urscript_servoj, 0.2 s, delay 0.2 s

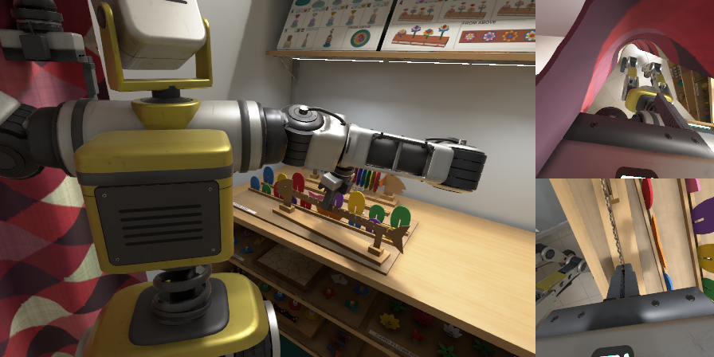R joints 113 111 -126 123 -100 68 -19, 295 -419 104, 22 14 -97, 54 -84 0, 3. L joints 17 133 36 131 157 -94 52, 186 212 433, 0 0 -100, 0 -100 0, 110. Torso joints 442. Base. Camera -441 -54 520, 90 -21 -38, -21 -98 3
servoj([1.9796, 1.9391, -2.2064, 2.1451, -1.7442, 1.1902, -0.3254]) # right
rq_move(247) # right
servoj([0.3015, 2.3208, 0.6350, 2.2782, 2.7425, -1.6440, 0.9042]) # left
rq_move(0) # left
set_torso([0.442])
set_base([0.000, 0.000, 0.0000])

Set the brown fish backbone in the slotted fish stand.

servoj([1.9073, 1.9128, -2.2015, 2.1300, -1.7491, 1.1170, -0.3191]) # right
rq_move(255) # right
servoj([0.3018, 2.3216, 0.6356, 2.2767, 2.7434, -1.6452, 0.9039]) # left
set_base([0.000, 0.000, -0.0001])
